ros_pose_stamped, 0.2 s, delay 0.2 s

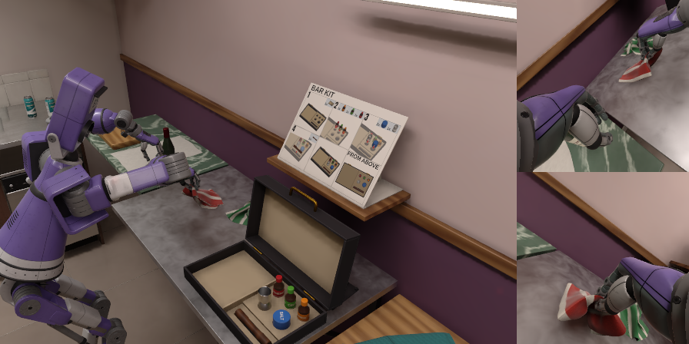R 566 4 103, 45 0 -89, 89 0 45, 0, tips 14 34 126, 24 47 125, 3 49 127, -12 47 121. L 499 270 150, 0 0 -100, -91 42 0, 25, tips 15 -27 124, 21 -66 125, 4 -67 125, -12 -67 122. Base. Camera -170 -1491 1077, 51 71 -48, 81 -59 0
right_pose: {position: {x: 0.5664, y: 0.0037, z: 0.1031}, orientation: {x: 0.688, y: 0.689, z: 0.163, w: 0.163}}
right_gripper: {position: 0.0000}
right_thumb: {thumb_x: 0.0140, thumb_y: 0.0342, thumb_z: 0.1256}
right_index: {index_x: 0.0235, index_y: 0.0471, index_z: 0.1246}
right_middle: {middle_x: 0.0026, middle_y: 0.0491, middle_z: 0.1265}
right_ring: {ring_x: -0.0123, ring_y: 0.0468, ring_z: 0.1214}
left_pose: {position: {x: 0.4989, y: 0.2699, z: 0.1495}, orientation: {x: 0.539, y: -0.842, z: -0.002, w: 0.001}}
left_gripper: {position: 0.0245}
left_thumb: {thumb_x: 0.0152, thumb_y: -0.0268, thumb_z: 0.1241}
left_index: {index_x: 0.0212, index_y: -0.0661, index_z: 0.1252}
left_middle: {middle_x: 0.0042, middle_y: -0.0665, middle_z: 0.1254}
left_ring: {ring_x: -0.0120, ring_y: -0.0667, ring_z: 0.1218}
base: {forward: 0.0000, left: 0.0000, turn_left: 0.000}

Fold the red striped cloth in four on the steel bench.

right_pose: {position: {x: 0.5155, y: 0.0044, z: 0.0392}, orientation: {x: 0.676, y: 0.677, z: 0.206, w: 0.205}}
right_thumb: {thumb_x: 0.0176, thumb_y: 0.0618, thumb_z: 0.1149}
right_index: {index_x: 0.0192, index_y: 0.0356, index_z: 0.1194}
right_middle: {middle_x: 0.0045, middle_y: 0.0401, middle_z: 0.1217}
right_ring: {ring_x: -0.0123, ring_y: 0.0467, ring_z: 0.1214}
left_pose: {position: {x: 0.4990, y: 0.2699, z: 0.1498}, orientation: {x: 0.539, y: -0.842, z: -0.002, w: 0.001}}
left_gripper: {position: 0.0242}
left_thumb: {thumb_x: 0.0152, thumb_y: -0.0270, thumb_z: 0.1241}
left_index: {index_x: 0.0212, index_y: -0.0660, index_z: 0.1252}
left_ring: {ring_x: -0.0120, ring_y: -0.0669, ring_z: 0.1219}
base: {forward: -0.0001, left: 0.0000, turn_left: 0.000}
